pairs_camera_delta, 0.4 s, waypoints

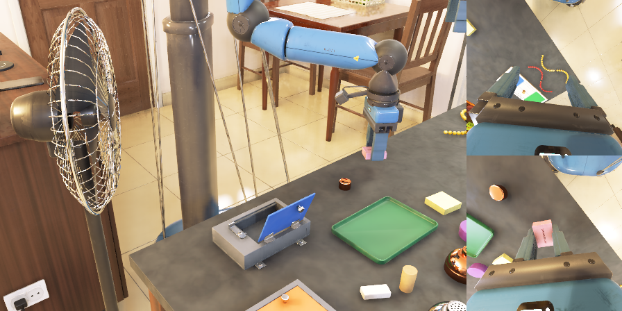R 330 -10 1067, 2 87 49, -2 -49 87, 32. L 542 -325 1114, 2 87 49, 22 -48 85, 94. Base. Camera 571, -2 -87 -49

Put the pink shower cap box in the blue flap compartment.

R: position x=-107 y=+36 z=-90 rotation rx=+0.3 ry=+16.2 rz=+9.9 grip=-10 | L: position x=+0 y=+0 z=+0 | base forward=+0 left=+0 turn_left=+0.0
